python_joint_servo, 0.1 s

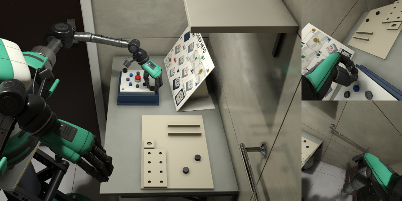R joints 129 50 -61 85 -95 115 -147, 439 -271 547, 0 0 -100, 100 0 0, 96, tips 15 -12 123, 21 106 124, 4 106 125, -13 107 122, -28 104 102. L joints 109 97 -111 93 103 -48 -26, 449 523 91, -1 1 -100, -96 27 1, 18, tips 19 -30 124, 23 -66 126, 6 -59 123, -10 -42 56, -22 -42 51. Torso joints 267. Base. Camera 665 -671 1154, -13 71 -69, 98 19 1
right.servo_j([2.247, 0.866, -1.068, 1.483, -1.660, 2.013, -2.557])
right.gripper.move(0.096)
right.move_thumb(0.015, -0.012, 0.123)
right.move_index(0.021, 0.106, 0.124)
right.move_middle(0.004, 0.106, 0.125)
right.move_ring(-0.013, 0.107, 0.122)
right.move_little(-0.028, 0.104, 0.102)
left.servo_j([1.908, 1.698, -1.945, 1.627, 1.795, -0.844, -0.455])
left.gripper.move(0.018)
left.move_thumb(0.019, -0.030, 0.124)
left.move_index(0.023, -0.066, 0.126)
left.move_middle(0.006, -0.059, 0.123)
left.move_ring(-0.010, -0.042, 0.056)
left.move_little(-0.022, -0.042, 0.051)
torso.move(0.267)
base.move(0.000, 0.000, 0.000)

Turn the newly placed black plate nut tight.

right.servo_j([2.247, 0.868, -1.067, 1.484, -1.659, 2.014, -2.558])
left.servo_j([1.901, 1.582, -1.964, 1.415, 2.140, -1.037, -1.047])
left.gripper.move(0.002)
left.move_thumb(0.014, -0.048, 0.118)
left.move_index(0.022, -0.050, 0.121)
left.move_middle(0.006, -0.057, 0.123)
left.move_ring(-0.011, -0.043, 0.055)
